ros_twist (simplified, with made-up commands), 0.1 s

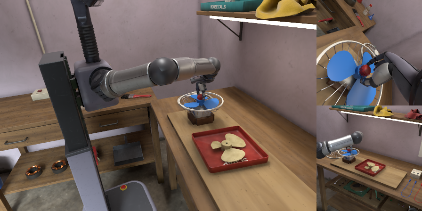R 502 -165 156, 0 0 -100, 21 98 0, 25, tips 7 14 104, 14 65 106, 5 37 55, -8 35 48. Camera -14 -981 588, 30 85 -44, 92 -38 -9

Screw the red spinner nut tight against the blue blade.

twist: {linear: {x: 0.001, y: -0.001, z: 0.008}, angular: {x: 0.00, y: 0.00, z: 1.82}}
gripper: {position: 0.043}
thumb: {thumb_x: 0.000, thumb_y: 0.000, thumb_z: 0.000}
index: {index_x: -0.003, index_y: -0.018, index_z: 0.007}
middle: {middle_x: 0.000, middle_y: 0.004, middle_z: 0.011}
ring: {ring_x: 0.000, ring_y: -0.005, ring_z: 0.014}
